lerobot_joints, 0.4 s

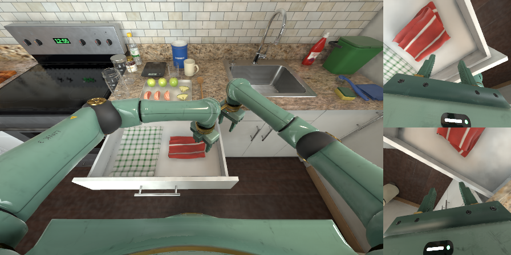R joints 57 24 -55 81 97 -124 -46, 516 -168 190, -1 0 -100, 74 67 -1, 56. L joints 77 3 -94 85 105 -102 66, 408 -47 189, 0 1 -100, -74 -67 0, 56. Torso joints 406. Base. Head 0 52. Camera 119 0 681, 62 0 -79, 0 -100 0
{"right_j1.pos": 57.3, "right_j2.pos": 24.1, "right_j3.pos": -55.3, "right_j4.pos": 80.8, "right_j5.pos": 97.4, "right_j6.pos": -124.2, "right_j7.pos": -45.6, "right_grip.pos": 51, "left_j1.pos": 76.9, "left_j2.pos": 3.4, "left_j3.pos": -93.8, "left_j4.pos": 84.8, "left_j5.pos": 104.7, "left_j6.pos": -101.5, "left_j7.pos": 66.3, "left_grip.pos": 51, "t1.pos": 406.1, "forward.pos": 0.0, "left.pos": 0.0, "turn_left.pos": 0.0, "pan.pos": 0.1, "tilt.pos": 52.0}

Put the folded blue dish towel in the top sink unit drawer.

{"right_j1.pos": 57.7, "right_j2.pos": 24.1, "right_j3.pos": -55.0, "right_j4.pos": 79.7, "right_j5.pos": 97.3, "right_j6.pos": -124.3, "right_j7.pos": -48.4, "right_grip.pos": 51, "left_j1.pos": 77.0, "left_j2.pos": 2.2, "left_j3.pos": -93.8, "left_j4.pos": 83.6, "left_j5.pos": 104.7, "left_j6.pos": -101.3, "left_j7.pos": 68.1, "left_grip.pos": 51, "t1.pos": 406.1, "forward.pos": 0.0, "left.pos": 0.1, "turn_left.pos": 0.0, "pan.pos": 0.1, "tilt.pos": 52.0}
